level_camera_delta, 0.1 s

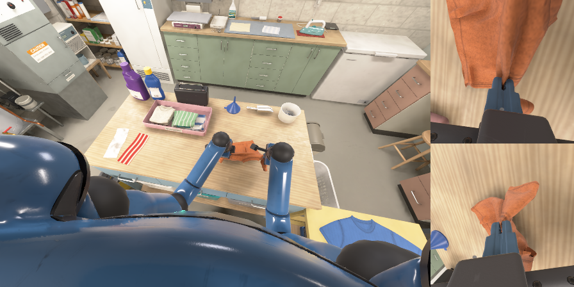R 260 655 331, 11 91 39, -19 41 -89, 2. L 77 725 387, 23 95 23, -21 28 -94, 4. Base. Camera 852, 0 85 53, 100 0 0

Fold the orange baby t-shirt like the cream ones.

R500500500500500500501 L500500500500500500496 B500500500
